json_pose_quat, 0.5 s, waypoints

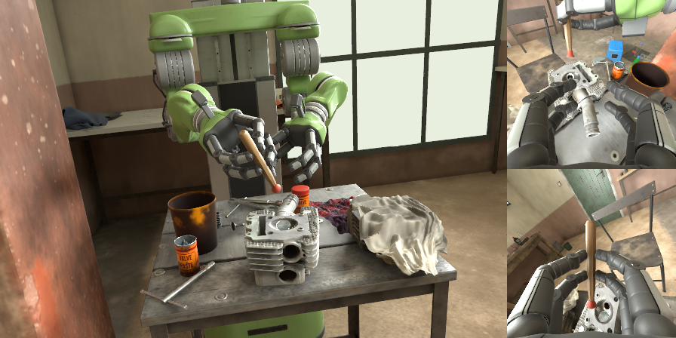R 735 -36 232, 87 42 -26, 25 -83 -49, 7, tips 18 -12 146, 18 11 146, -18 11 145, -18 -12 145. L 594 30 162, 64 -58 -50, -68 -74 0, 44, tips 19 30 147, 18 -30 147, -18 -30 147, -18 30 147. Base. Camera 1329 -97 398, -95 9 -29, 12 99 -9
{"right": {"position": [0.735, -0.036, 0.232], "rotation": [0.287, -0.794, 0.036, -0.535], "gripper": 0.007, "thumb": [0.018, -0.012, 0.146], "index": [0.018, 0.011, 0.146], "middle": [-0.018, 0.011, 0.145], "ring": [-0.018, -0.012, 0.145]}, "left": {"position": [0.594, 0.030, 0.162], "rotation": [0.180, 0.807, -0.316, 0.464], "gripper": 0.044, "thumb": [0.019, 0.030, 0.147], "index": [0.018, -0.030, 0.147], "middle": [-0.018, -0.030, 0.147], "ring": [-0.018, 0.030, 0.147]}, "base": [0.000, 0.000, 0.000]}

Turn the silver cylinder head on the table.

{"right": {"position": [0.736, -0.071, 0.252], "rotation": [0.286, -0.792, 0.034, -0.538], "gripper": 0.000, "thumb": [0.018, 0.013, 0.133], "index": [0.017, -0.023, 0.124], "middle": [-0.018, -0.023, 0.124], "ring": [-0.017, 0.025, 0.120]}, "left": {"position": [0.608, 0.026, 0.160], "rotation": [0.175, 0.853, -0.286, 0.400], "gripper": 0.064, "thumb": [0.019, 0.043, 0.147], "index": [0.018, -0.043, 0.147], "middle": [-0.018, -0.043, 0.147], "ring": [-0.018, 0.043, 0.147]}}
